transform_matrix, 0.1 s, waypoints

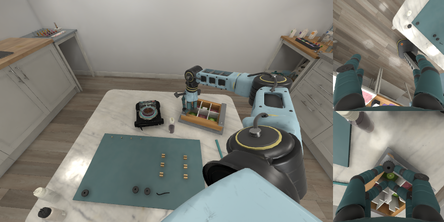R 432 -529 109, 0 0 -100, 88 -48 0, 19, tips 18 -17 131, 19 18 131, -19 5 127, -19 -8 127. L 359 370 475, 0 0 -100, -19 -98 0, 112, tips 19 66 131, 19 -66 131, -19 -66 131, -19 66 131. Base. Head -43 46. Camera 112 -56 653, 51 -48 -71, -68 -73 0
right matrix: 0.475 0.880 0.002 0.432 0.880 -0.475 0.003 -0.529 0.004 0.000 -1.000 0.109; gripper: 0.019; thumb: 0.018 -0.017 0.131; index: 0.019 0.018 0.131; middle: -0.019 0.005 0.127; ring: -0.019 -0.008 0.127
left matrix: 0.982 -0.190 0.001 0.359 -0.190 -0.982 0.002 0.370 0.001 -0.002 -1.000 0.475; gripper: 0.112; thumb: 0.019 0.066 0.131; index: 0.019 -0.066 0.131; middle: -0.019 -0.066 0.131; ring: -0.019 0.066 0.131
base: 0.000 0.000 0.000
head: -0.750 0.795

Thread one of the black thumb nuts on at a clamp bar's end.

right matrix: 0.475 0.880 0.002 0.433 0.880 -0.475 0.003 -0.528 0.004 0.000 -1.000 0.107; gripper: 0.003; thumb: 0.018 -0.006 0.128; index: 0.020 0.001 0.124; middle: -0.019 0.002 0.125; ring: -0.019 -0.004 0.126
left matrix: 0.985 -0.174 0.002 0.359 -0.174 -0.985 0.003 0.371 0.002 -0.003 -1.000 0.475
head: -0.745 0.794
